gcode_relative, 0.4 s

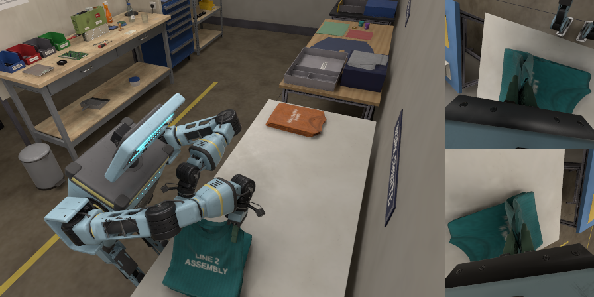R 542 -15 1022, 4 -48 -88, 6 -88 48, 8. L 328 -35 1024, 4 -49 -87, -7 87 -49, 8. Base. Camera 802 -628 2013, -33 69 -64, 91 41 -3

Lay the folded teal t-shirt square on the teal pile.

T1 G91 G1 X-1.4 Y6.5 Z-6.4 A-0.7 B0.2 C0.1 S5.7
T2 G91 G1 X-0.3 Y7.0 Z-7.1 A-0.5 B-0.2 C-0.2 S6.3
